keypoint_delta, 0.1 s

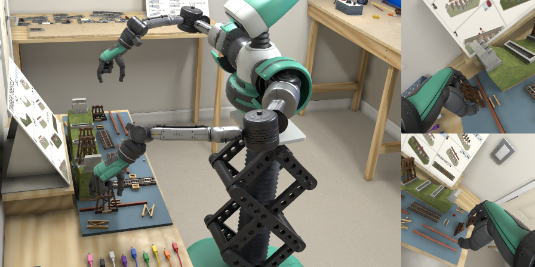R -293 778 1931, 1 100 -1, -96 0 -28, 39, tips 15 10 124, 14 83 125, 7 44 74, -10 40 66, -22 39 60. L -224 905 1350, 0 100 0, 96 0 29, 40, tips 15 -9 125, 15 -85 126, 6 -43 74, -10 -40 66, -21 -39 60. Base. Camera 981, 3 46 89, 100 -6 0

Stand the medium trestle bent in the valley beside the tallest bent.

R500500500504500501495500498t499499500i500501500m500500500r500500500l500500500 L500500500486500496514500504t500489500i500511500m500500500r500500500l500500499 B500500500
